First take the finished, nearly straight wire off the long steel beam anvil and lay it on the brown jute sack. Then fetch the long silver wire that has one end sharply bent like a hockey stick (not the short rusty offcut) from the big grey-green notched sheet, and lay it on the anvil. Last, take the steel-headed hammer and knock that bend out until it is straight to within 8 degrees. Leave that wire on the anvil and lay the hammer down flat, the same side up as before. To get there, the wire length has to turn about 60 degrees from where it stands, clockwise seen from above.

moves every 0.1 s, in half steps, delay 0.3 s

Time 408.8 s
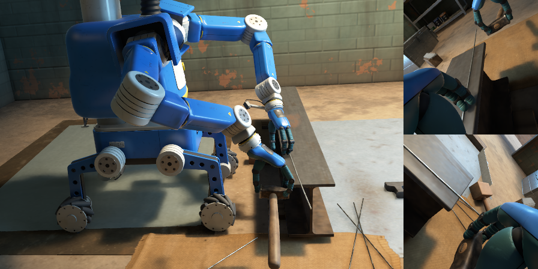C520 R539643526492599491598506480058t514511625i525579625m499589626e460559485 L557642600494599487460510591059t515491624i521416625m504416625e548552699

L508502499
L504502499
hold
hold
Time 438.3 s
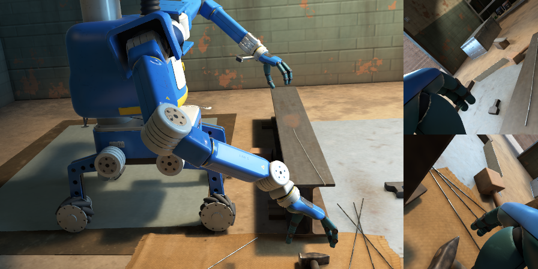C520 R562673508498600492599501487096t515488623i521605624m504605625e472580494 L571604677523594476435533569059t515490624i521416625m504416625e492521750

R464394472503498481500
R464392472503498481500
R465394474502498479500
R467406478501498482500
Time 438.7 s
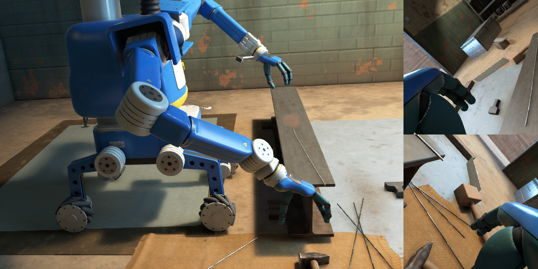C520 R556652503510599493599490488096t515488623i521605624m504605625e460564486 L571604678523594476435533569059t515490624i521416625m504416625e492521750

R472424481501500486500e472418505
R477438484502500489500
R481446487502498491500
R482452489500498492500
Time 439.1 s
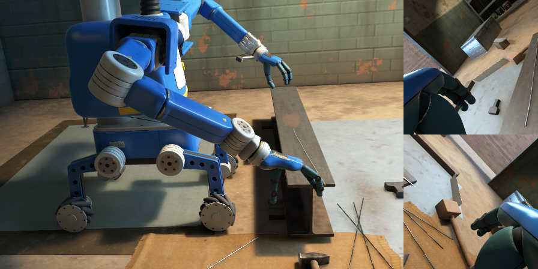C520 R550632498523597495597477489096t515488623i521605624m504605625e448545485 L571603678523594476435534569059t515490624i521416625m504416625e492521750

R486462490501500494500
R491478494
R495490497500500498500
hold
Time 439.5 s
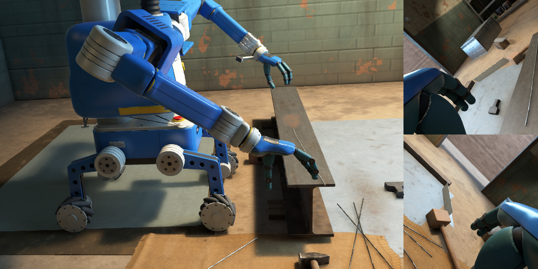C520 R547621496529596496595471490096t515488623i521605624m504605625e444533486 L571603678523594476435533569059t515490624i521416625m504416625e492521750

hold
hold
hold
hold
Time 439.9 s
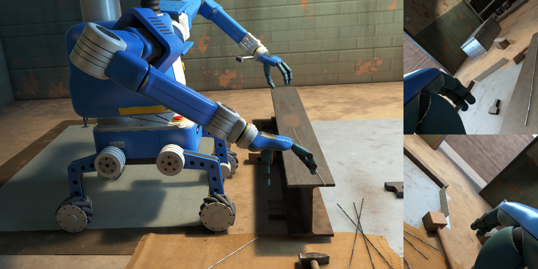C520 R546618495531595496595469490096t515488623i521605624m504605625e442532487 L571604678523594476435533569059t515490624i521416625m504416625e492521750

R496498501
hold
hold
R498498500
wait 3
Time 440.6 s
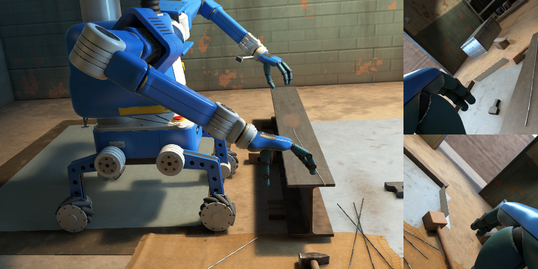C520 R546618495530595496595469489096t515488623i521605624m504605625e441532487 L571603677523594476435533569059t515490624i521416625m504416625e492521750

hold
hold
hold
hold
